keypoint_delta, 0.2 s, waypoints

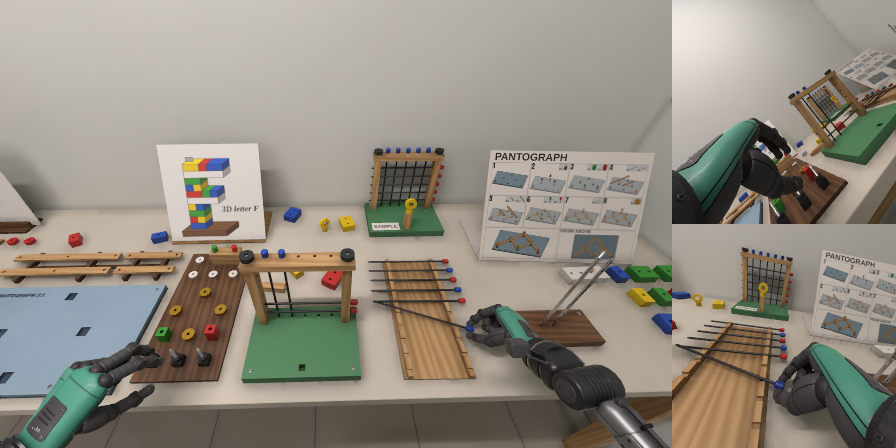R 297 571 326, -41 85 34, 29 -23 93, 1, tips 15 35 124, 16 59 126, 6 43 74, -10 40 66, -22 39 59. L -305 481 198, 34 66 67, -31 75 -58, 36, tips 19 -16 126, 21 -67 126, 4 -67 125, -9 -33 68, -20 -33 62. Base. Head 0 35. Camera 1354, 0 64 77, 100 0 0

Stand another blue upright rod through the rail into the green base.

R500498500501500504499502496t501510497i502489497m500500497r500500497l501500497 L500500500499503497501497503t500500500i500500500r500500499l501500500 B500500500
